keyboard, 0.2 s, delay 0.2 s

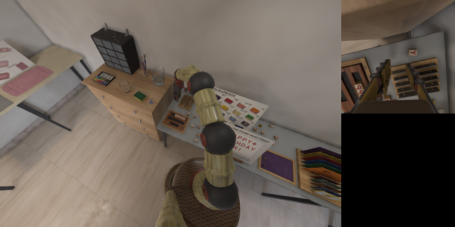R 71 872 683, 0 100 -2, 60 1 80, 38. Base. Camera 956, 0 86 50, 100 0 0

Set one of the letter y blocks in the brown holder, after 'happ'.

> d1 f13 w10
